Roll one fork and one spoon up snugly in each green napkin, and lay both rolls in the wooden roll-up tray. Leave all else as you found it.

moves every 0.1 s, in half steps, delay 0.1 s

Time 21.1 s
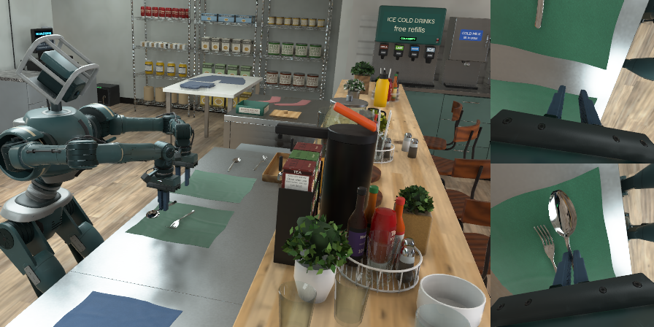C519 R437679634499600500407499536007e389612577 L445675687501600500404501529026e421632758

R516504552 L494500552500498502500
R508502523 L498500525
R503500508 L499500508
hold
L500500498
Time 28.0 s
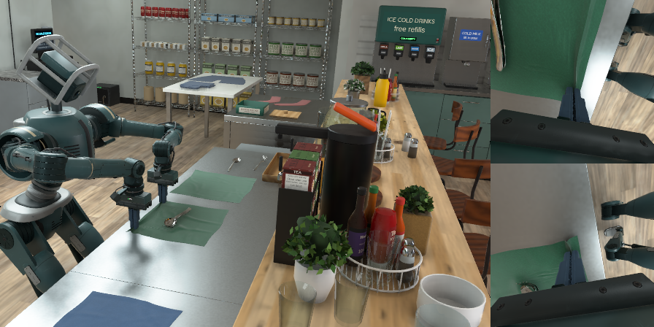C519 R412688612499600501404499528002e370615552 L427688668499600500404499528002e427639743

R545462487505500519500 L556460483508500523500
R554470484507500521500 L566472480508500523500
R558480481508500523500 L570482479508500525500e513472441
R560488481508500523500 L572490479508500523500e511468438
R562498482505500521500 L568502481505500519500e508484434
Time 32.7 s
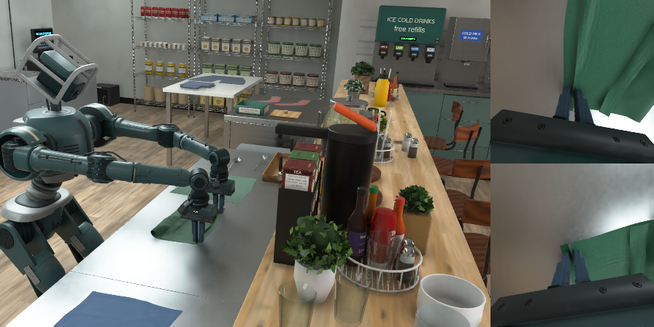C519 R470691595501600499404501528009e395628589 L483690651501600499404501529010e429632703

L500510500502500502497
R500510498500500502497
hold
L500510500500500500500
R500510500500500500504
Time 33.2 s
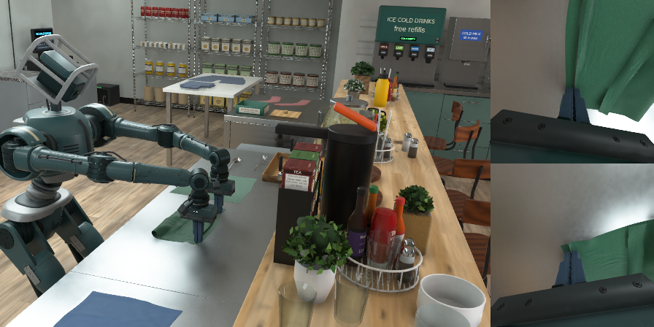C519 R470691595501600500404501528002e395628589 L484690651501600500404501529002e429632703

L500510502500500502504
hold
hold
hold
hold
R486484502 L486486504502500500500
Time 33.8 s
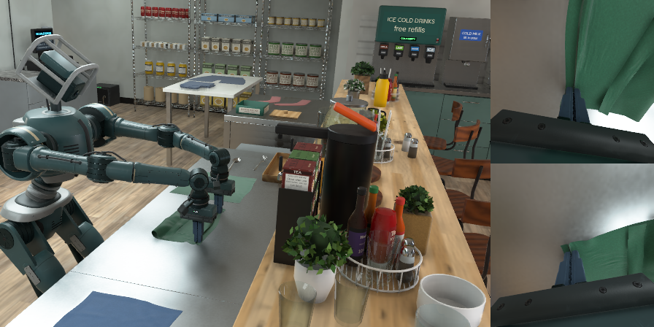C519 R470691595501600500404501528002e395628589 L484690651501600499404501529002e429632703

R471458509 L473464508502500498500
R457434513499502496500 L461444512499500494500
R448430516498502490500e456430424 L455440513496500490500
R442434517496500484500 L450444516494500487500
R436442520495500481500 L444448517493500483500
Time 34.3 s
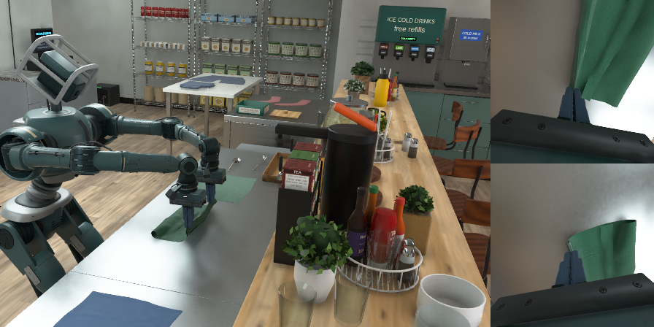C519 R460678598506600498404507529002e388616574 L475679654507600499404507529002e431627716

R430450521493500479500 L438458518493500479500
R424464522492500477500 L434468518492500477500e492478566
R421484524492500475500 L432484519492500477500
R421502526494500477500 L432496519494500477500
R427518525495500481500 L434512518495500481500
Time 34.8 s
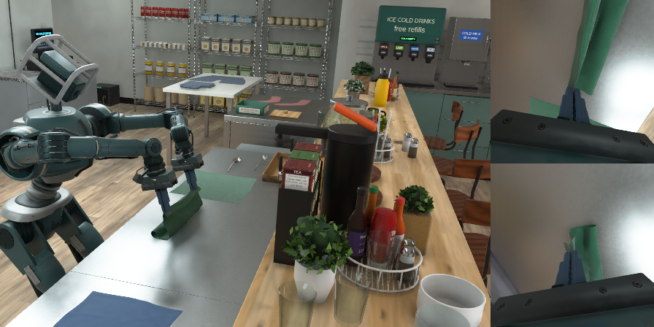C519 R438668604530595491409531527002e370602556 L456670659530595492409531527002e429622738

R432526521496500484500 L438520518495500483500
R440532517496500488500 L446528515496500488500
R450536516497500492500 L453532513497502492500
R456540515497500494500 L461534512499502494500
R455542513 L465538509499500496500
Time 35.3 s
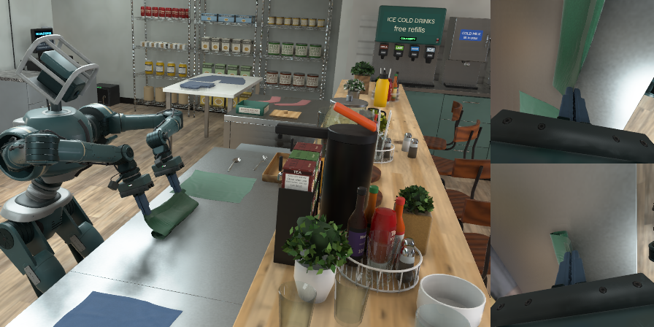C519 R424676609540591488413541526002e366603553 L443677663539591488413541526002e427625744

R459544512500500502500 L467540509500500502500
R467542509501500506500e510512502 L471538509501500506500e500512502
R473540508504500510500e509512503 L479536507504500510500
R479538507504500514524 L483534505504500512524
R488524504 L490522504504500510500
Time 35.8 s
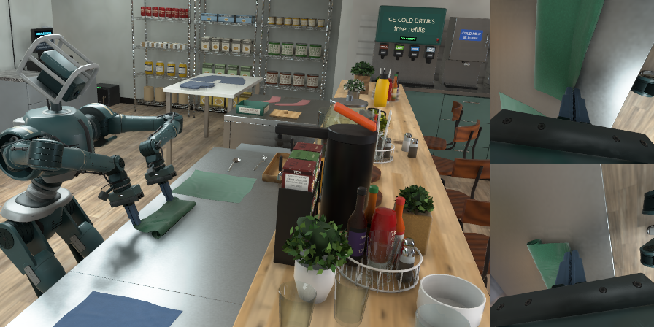C519 R415687611536593489411537527002e368606553 L435687665536593490411537526002e427629745

R496508501501500504500
hold
hold
hold
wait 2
R496466499500500502500 L496470503500498502500
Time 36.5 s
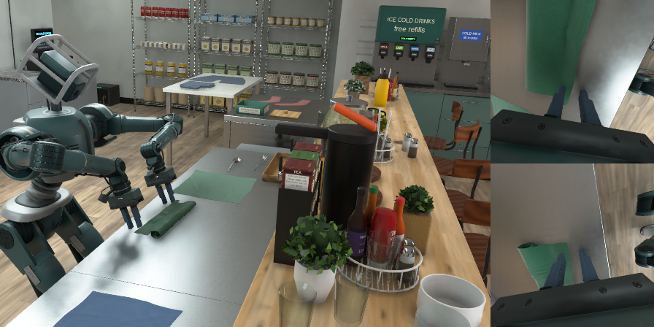C519 R414689612533594490410534527026e369608553 L434688666533594491410534527026e427630745

R490432489503500504500 L496440513499494504540
R491424455506498515500 L510440539498482514500
R497434417508500527500 L528460564498468527500
R504446398511500535500 L543478580499458535500
R504454396511500535500 L547488584502454536500
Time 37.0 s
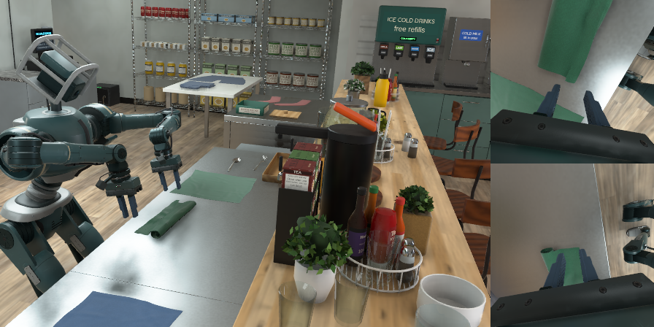C519 R413673599520598494406521528026e357603546 L438677676521598494403521510049e424626752

R503464413509498529500e472500486 L542494574505458532500e481494533
R503476439505498521500 L533496558506468523500
R501488467504500512500 L519498533504482514500
R500498490501500504500
L500500500
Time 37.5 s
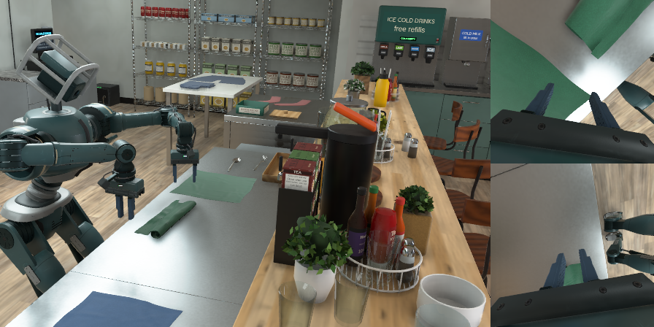C519 R414666582500600501404500528026e349604542 L446675690500600500402500482066e420625761

L500500500
hold
hold
B500500496
B500500486
B500500471
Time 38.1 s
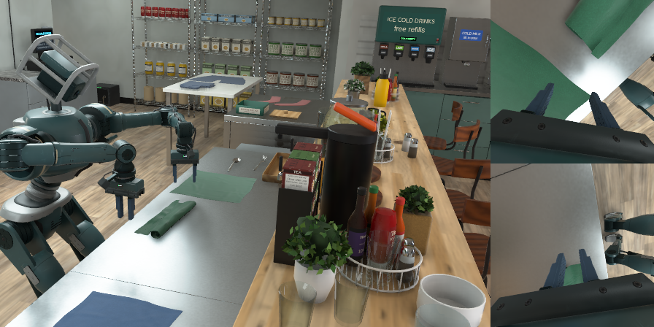C519 R413666582500600500404500529026e348604542 L447675690500600500401500483066e421625759

B500500455
B500500443
B500500434
L500500500500498500500 B500500430
B500500428
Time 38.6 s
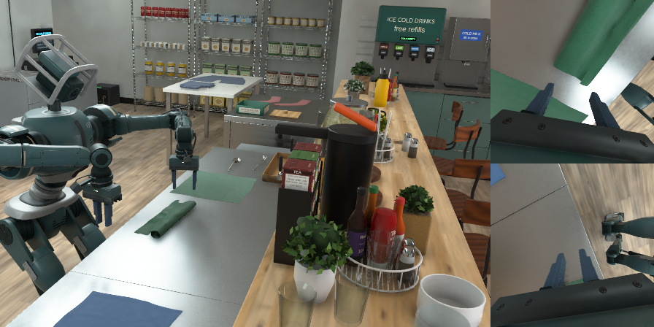C519 R395666566500600500412500547026e320604540 L448675666500600500400500503066e438625736

B500500431
B500500437
B500500448
B500500461
B500500475
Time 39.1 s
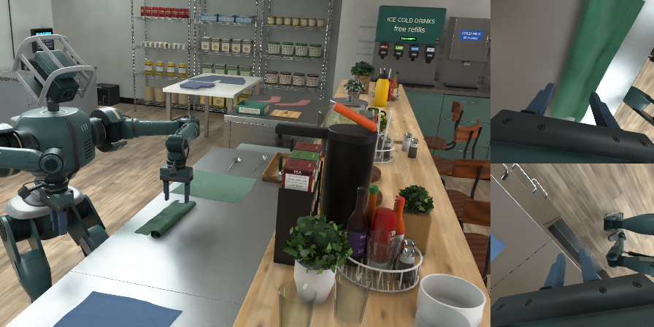C519 R369666553500600500425500566026e293604544 L444675637500600500403500525066e450625711

hold
hold
L503504500500502500500 B500500500
L506524498500512500500
L509546496500520500500
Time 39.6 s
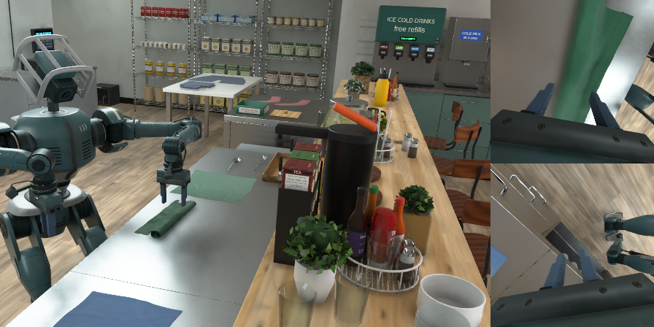C519 R366666552500600500427500568026e290604545 L443676634500600500404500529066e451626708

L508554497500516500500
L503548498500508500500
L502540499500504500500
L500530500
L500518500
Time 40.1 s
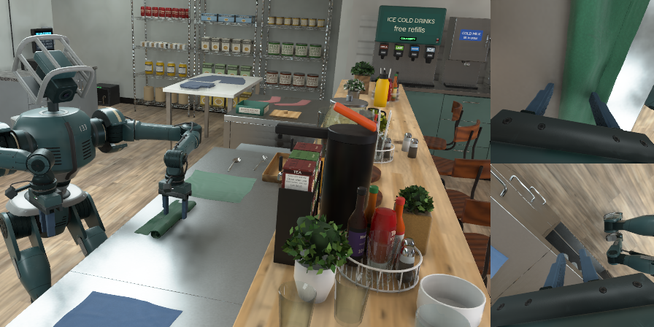C519 R366666552500600500427500568026e290604545 L445689633500600500408500539066e451631708

hold
hold
hold
L500500500500500500494
hold
L500500500500500500494
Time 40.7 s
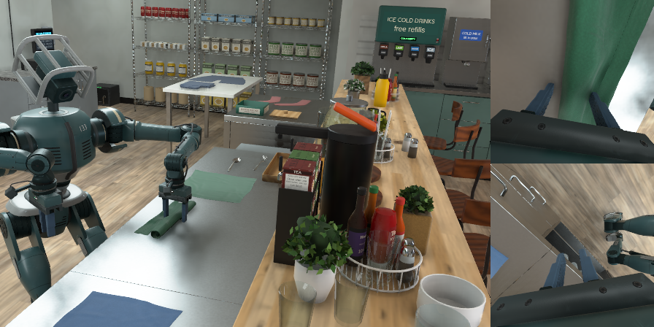C519 R366666552500600500427500568026e290604545 L445690633500600500408500539062e451631708

L500500500500500500494
L500500500500500500494
L500500500499500498494
L500500500499500498494
L501500502500500500494
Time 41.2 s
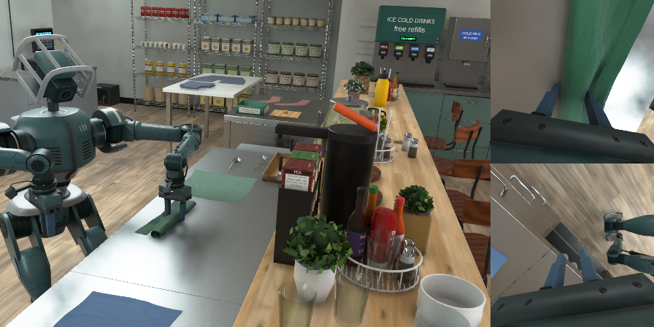C519 R366666552500600500427500568026e290604545 L445690633500600500408500539048e451631708

L501502502500500500494
L500502500500500500494
L500500500500500500494
L500500500500500500494
L500500500500500500494
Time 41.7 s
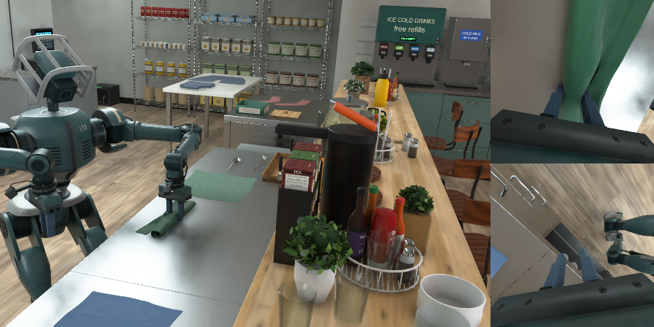C519 R366666552500600500427500568026e290604545 L445690633500600500408500539030e451631708

L500500500500500500494
hold
hold
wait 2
L500502500500500500496
hold
